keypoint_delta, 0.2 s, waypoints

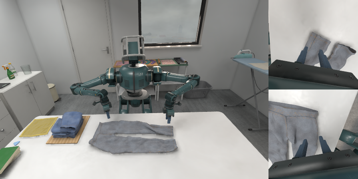R -246 704 892, 7 100 -1, -30 3 95, 40. L 236 704 813, 0 100 1, 5 1 -100, 38. Base. Camera 803, -2 46 89, 100 4 0

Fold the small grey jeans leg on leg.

R499535516474502500501499505 L514533498492499501509499500 B500500500
